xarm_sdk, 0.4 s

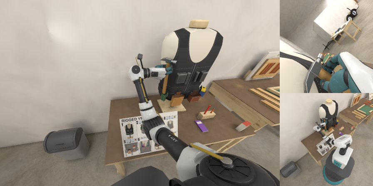R 516 -445 553, 37 -93 2, -93 -37 0, 19, tips 14 30 124, 23 65 125, 5 65 124, -10 43 56, -22 42 51. Base. Head -25 39. Camera 75 -40 802, 70 -33 -64, -42 -91 0
arm.set_servo_cartesian([516.4, -445.4, 552.8, 10.0, -88.8, 101.5])
arm.set_gripper_position(171)
arm.move_thumb(13.9, 30.5, 124.0)
arm.move_index(22.6, 64.7, 124.7)
arm.move_middle(5.4, 64.9, 124.5)
arm.move_ring(-10.0, 43.0, 55.6)
arm.move_little(-21.9, 41.5, 50.9)
base.move(0.0, 0.0, 0.0)
head.move(-25.1, 38.9)

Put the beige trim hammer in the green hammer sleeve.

arm.set_servo_cartesian([525.6, -465.4, 541.5, -13.2, -86.1, 125.8])
arm.set_gripper_position(40)
arm.move_thumb(18.0, 57.3, 114.0)
arm.move_index(21.6, 51.8, 120.7)
arm.move_middle(5.3, 53.5, 120.0)
arm.move_ring(-10.2, 42.4, 56.1)
arm.move_little(-21.2, 40.6, 51.7)
base.move(0.1, 0.2, 0.0)
head.move(-25.2, 38.9)
